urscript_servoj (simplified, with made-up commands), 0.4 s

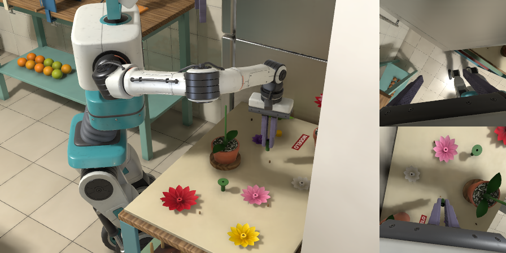R joints 108 40 -120 86 -74 74 -20, 522 -254 915, 0 0 -100, -87 50 0, 12. L joints 146 55 -117 105 124 -103 46, 378 287 1155, 0 0 -100, 0 -100 0, 128. Torso joints 359. Base. Camera 145 -1532 1890, 8 82 -57, 99 -12 -3
right: servoj([1.8900, 0.6987, -2.0871, 1.5080, -1.3001, 1.2909, -0.3435])
right: rq_move(231)
left: servoj([2.5451, 0.9619, -2.0373, 1.8292, 2.1689, -1.7926, 0.8063])
left: rq_move(0)
set_torso([0.359])
set_base([0.000, 0.000, 0.0000])

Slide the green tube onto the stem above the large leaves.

right: servoj([2.0872, 0.7837, -2.0260, 1.6810, -1.2213, 1.4679, -0.2561])
right: rq_move(237)
left: servoj([2.5459, 0.9618, -2.0369, 1.8282, 2.1693, -1.7936, 0.8060])
set_base([0.000, 0.000, -0.0001])
